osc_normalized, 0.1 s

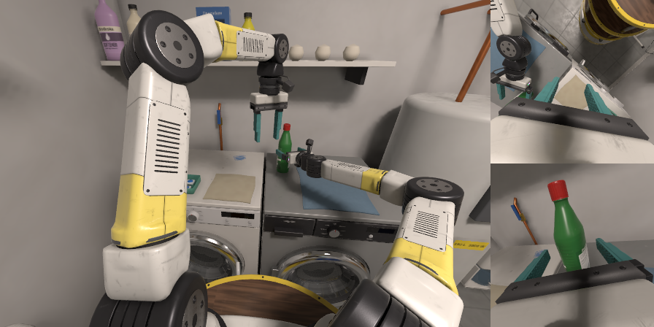R 905 -106 141, 93 32 -19, 32 -95 0, 108. L 606 9 329, 0 0 -100, -46 89 0, 60. Camera -44 9 579, 87 10 -48, 11 -99 0

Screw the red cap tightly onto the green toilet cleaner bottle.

[-0.089, -0.034, 0.014, 0.000, 0.000, 0.000, -0.97, 0.000, 0.000, 0.000, 0.000, 0.000, 0.000, -0.10]
